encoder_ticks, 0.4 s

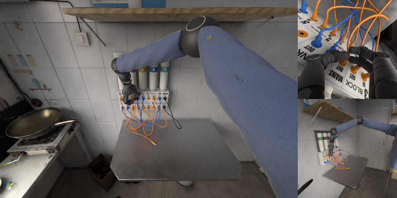R joints 116 -10 -121 73 -63 15 44, 887 241 291, 33 -4 -94, -61 75 -25, 0, tips 0 -8 155, 15 12 159, -15 15 160. Torso joints 714. Base. Head 7 31. Camera 140 9 773, 85 11 -51, 13 -99 0
3368,1930,668,2882,1333,2216,2544,0,0,-8,155,15,12,159,-15,15,160,714,0,0,2048,2133,2398

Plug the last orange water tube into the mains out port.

3370,1929,673,2887,1320,2214,2561,0,0,-14,156,15,13,158,-15,12,158,713,0,0,2048,2132,2399
